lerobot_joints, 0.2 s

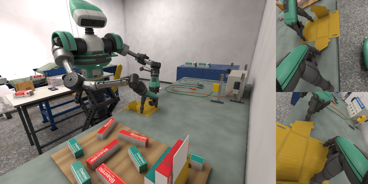R joints 47 14 -44 68 64 -68 -47, 540 0 12, 2 1 -100, 25 97 1, 70, tips 14 -13 122, 15 102 125, 6 44 74, -10 40 66, -22 39 60. L joints 41 52 -52 103 74 -66 -21, 435 171 21, -14 11 -98, -49 85 16, 69, tips 15 12 123, 15 -101 125, 6 -43 74, -10 -40 66, -21 -39 60. Torso joints 333. Base. Camera 965 -586 376, -62 71 -33, 76 64 -5
{"right_j1.pos": 47.2, "right_j2.pos": 13.6, "right_j3.pos": -44.1, "right_j4.pos": 67.9, "right_j5.pos": 63.9, "right_j6.pos": -67.9, "right_j7.pos": -46.9, "right_grip.pos": 73, "right_thumb_x.pos": 14.5, "right_thumb_y.pos": -12.7, "right_thumb_z.pos": 122.4, "right_index_x.pos": 15.1, "right_index_y.pos": 102.0, "right_index_z.pos": 124.6, "right_middle_x.pos": 5.9, "right_middle_y.pos": 43.6, "right_middle_z.pos": 74.5, "right_ring_x.pos": -9.5, "right_ring_y.pos": 39.8, "right_ring_z.pos": 66.5, "right_little_x.pos": -21.6, "right_little_y.pos": 39.2, "right_little_z.pos": 59.9, "left_j1.pos": 40.8, "left_j2.pos": 52.4, "left_j3.pos": -51.8, "left_j4.pos": 103.0, "left_j5.pos": 73.6, "left_j6.pos": -65.6, "left_j7.pos": -21.1, "left_grip.pos": 72, "left_thumb_x.pos": 15.0, "left_thumb_y.pos": 12.5, "left_thumb_z.pos": 122.9, "left_index_x.pos": 15.4, "left_index_y.pos": -100.8, "left_index_z.pos": 125.2, "left_middle_x.pos": 6.2, "left_middle_y.pos": -43.1, "left_middle_z.pos": 74.1, "left_ring_x.pos": -9.7, "left_ring_y.pos": -40.3, "left_ring_z.pos": 65.9, "left_little_x.pos": -20.9, "left_little_y.pos": -38.5, "left_little_z.pos": 60.3, "t1.pos": 332.7, "forward.pos": 0.0, "left.pos": 0.0, "turn_left.pos": 0.0}

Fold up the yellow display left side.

{"right_j1.pos": 46.8, "right_j2.pos": 13.5, "right_j3.pos": -44.2, "right_j4.pos": 66.5, "right_j5.pos": 64.2, "right_j6.pos": -67.4, "right_j7.pos": -48.1, "right_grip.pos": 58, "right_thumb_x.pos": 14.3, "right_thumb_y.pos": -7.9, "right_thumb_z.pos": 123.4, "right_index_x.pos": 16.1, "right_index_y.pos": 91.3, "right_index_z.pos": 127.1, "right_middle_x.pos": 6.0, "right_middle_y.pos": 43.6, "right_middle_z.pos": 74.4, "right_ring_x.pos": -9.5, "right_ring_y.pos": 39.8, "right_ring_z.pos": 66.3, "right_little_x.pos": -21.5, "right_little_y.pos": 39.3, "right_little_z.pos": 59.8, "left_j1.pos": 41.7, "left_j2.pos": 51.7, "left_j3.pos": -52.0, "left_j4.pos": 102.8, "left_j5.pos": 73.3, "left_j6.pos": -66.8, "left_j7.pos": -20.4, "left_grip.pos": 74, "left_thumb_x.pos": 15.5, "left_thumb_y.pos": 12.2, "left_thumb_z.pos": 123.5, "left_index_x.pos": 14.6, "left_index_y.pos": -108.4, "left_index_z.pos": 122.0, "left_middle_x.pos": 6.2, "left_middle_y.pos": -43.1, "left_middle_z.pos": 74.0, "left_ring_x.pos": -10.4, "left_ring_y.pos": -40.3, "left_ring_z.pos": 65.7, "left_little_x.pos": -20.6, "left_little_y.pos": -38.5, "left_little_z.pos": 60.1, "t1.pos": 332.2, "forward.pos": 0.1, "left.pos": -0.1, "turn_left.pos": 0.0}
